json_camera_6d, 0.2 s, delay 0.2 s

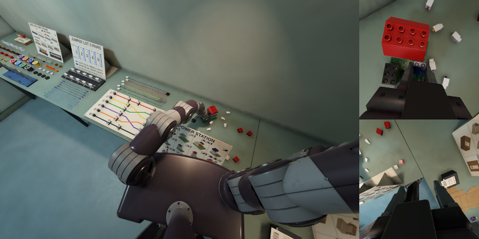R 471 183 496, 1 50 87, 75 57 -34, 74. L 224 -8 1041, 43 30 85, 36 81 -47, 30. Base. Head 12 60. Camera 925, 0 -50 -86
{"right": {"position": [0.471, 0.183, 0.496], "rotation": [0.665, -0.648, 0.371, 0.747, 0.573, -0.337], "gripper": 0.074}, "left": {"position": [0.224, -0.008, 1.041], "rotation": [0.831, -0.503, -0.238, 0.355, 0.809, -0.468], "gripper": 0.030}, "base": [0.000, 0.000, 0.000], "head": [0.208, 1.047]}

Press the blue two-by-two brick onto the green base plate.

{"right": {"position": [0.472, 0.180, 0.498], "rotation": [0.665, -0.647, 0.373, 0.747, 0.572, -0.339], "gripper": 0.074}, "left": {"position": [0.223, -0.006, 1.042], "rotation": [0.834, -0.502, -0.231, 0.355, 0.807, -0.472], "gripper": 0.000}, "base": [0.000, 0.000, 0.001], "head": [0.209, 1.047]}
